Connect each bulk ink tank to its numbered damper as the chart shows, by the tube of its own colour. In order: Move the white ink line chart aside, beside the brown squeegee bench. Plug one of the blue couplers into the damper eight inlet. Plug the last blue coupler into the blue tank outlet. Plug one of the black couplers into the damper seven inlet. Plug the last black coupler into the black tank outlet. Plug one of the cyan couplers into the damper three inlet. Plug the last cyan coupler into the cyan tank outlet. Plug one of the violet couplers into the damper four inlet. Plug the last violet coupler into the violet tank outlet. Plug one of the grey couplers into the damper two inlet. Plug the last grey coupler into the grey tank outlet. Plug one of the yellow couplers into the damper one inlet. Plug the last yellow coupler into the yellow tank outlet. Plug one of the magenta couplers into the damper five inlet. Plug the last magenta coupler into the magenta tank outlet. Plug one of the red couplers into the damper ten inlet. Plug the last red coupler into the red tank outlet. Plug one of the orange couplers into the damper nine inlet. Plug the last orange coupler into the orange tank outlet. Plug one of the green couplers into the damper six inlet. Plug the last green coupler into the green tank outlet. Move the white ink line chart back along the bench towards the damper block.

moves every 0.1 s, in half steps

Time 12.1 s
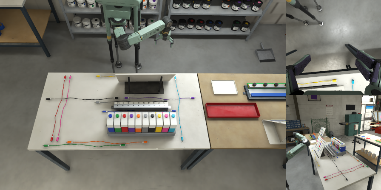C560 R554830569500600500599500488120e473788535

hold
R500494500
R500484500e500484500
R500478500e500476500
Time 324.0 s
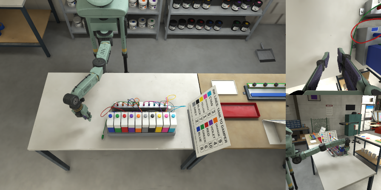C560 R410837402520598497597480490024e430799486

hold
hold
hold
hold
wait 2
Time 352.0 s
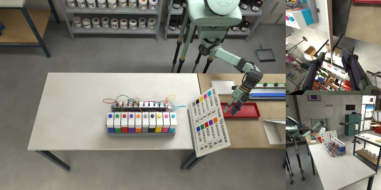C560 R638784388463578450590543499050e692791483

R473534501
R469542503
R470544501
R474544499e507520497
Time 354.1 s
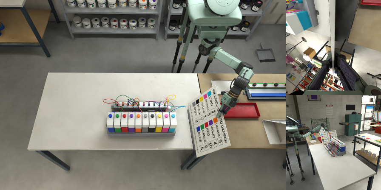C560 R628800388463578450590543501004e694801481

hold
hold
hold
R503488500
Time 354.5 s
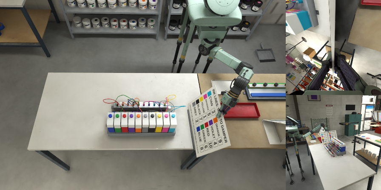C560 R628800388463578450590543501003e694801481

R504472501
R502440501
R500412507
R494394515e477444508
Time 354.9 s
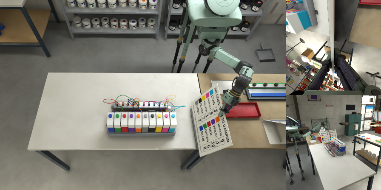C560 R629792388467581452592538501004e689794480

R498390523
R502404536
R502422553
R500446570
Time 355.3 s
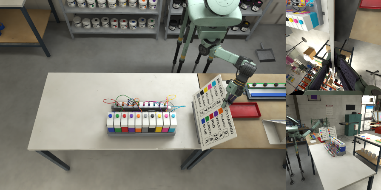C560 R629774395466580450592540501003e686784483

R500462583e546498532
R500478590e552506534
R502486592e552512534
R501490593e549512534
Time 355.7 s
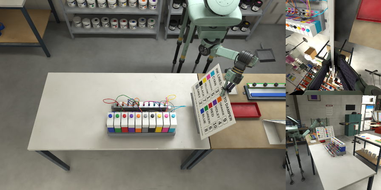C560 R628770413466579449592540500003e696784490

R501490593e544514531
R501490593e541512531
R502490594e540510533
R502490592501502506500e535512530
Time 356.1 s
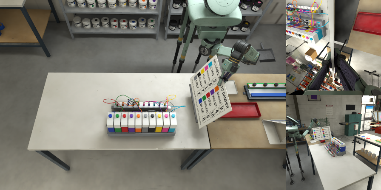C560 R628770433466579450592540500003e705785497

R501490589501506506500e532512527
R500490588500510507500e532516525
R499488582500516507500e525520517
R495490580501522506500e519524508
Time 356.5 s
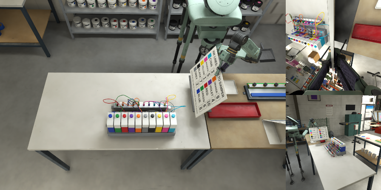C560 R628770451462579452591540494003e710786502

R490490574501526506500e512522501
R479490568500528507500e506520495
R469490566500528507500e499518487
R453490557503528507500e487512476
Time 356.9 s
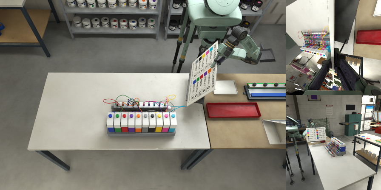C560 R623770466453580461588540475003e711789501

R438490550503528507500e474504467
R424490535500528507500e465498463
R416490522500528507500e455494459
R407490511503530507500e444492454
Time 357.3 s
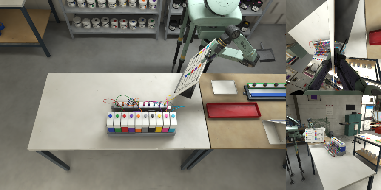C560 R607770474446579472581540456003e702787493

R404490501504530505500e437494451
R406490495504528505500e431496452
R401488492501526506500e429496455
R399488491503526507500e422496458
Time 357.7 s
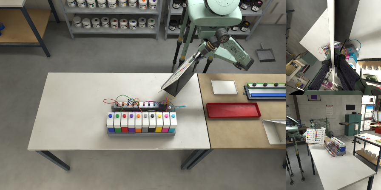C560 R586770473442580486569540439003e686784483

R399490491504528505500e415498460
R401492492505528503500e416502466
R398490492504528505500e410498471
R400488493503526507500e411502477
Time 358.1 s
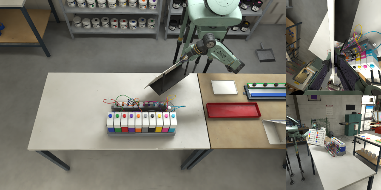C560 R564770471440580499554540426003e666783476

R400488493505526506500e405502482
R400490493507526505500e398498489
R399490495505526503500e396498498
R397492497504528505500e392500505
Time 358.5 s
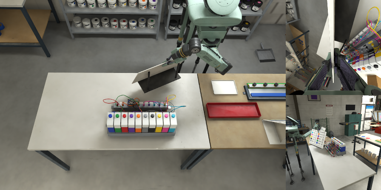C560 R541770469441580513537540416003e643781473

R396498498504528505500e393502513
R403510498507526505500e395508517
R415524499505526503500e409514519
R434544500506526502500e428526513
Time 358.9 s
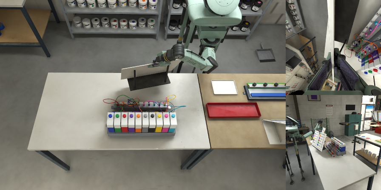C560 R520774468444579525517540410003e620782477

R451560500504524501500e445536505
R472568502507520500500e470544494
R489564502506516499500e491544489
R500544503e501534488
